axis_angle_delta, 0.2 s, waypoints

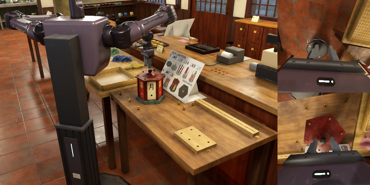R 520 -223 254, 0 0 -100, 72 69 0, 44. L 413 349 295, 0 -1 -100, 78 -63 0, 36. Base. Camera -1116 -697 826, 86 29 -41, 30 -95 -4

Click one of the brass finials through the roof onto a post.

right position: -1.1 1.4 0.1; rotation: 0.03 0.03 1.00 17.1
left position: 0.0 -0.1 0.1; rotation: 0.96 0.25 0.12 0.3
base: 0.0 0.0 0.0
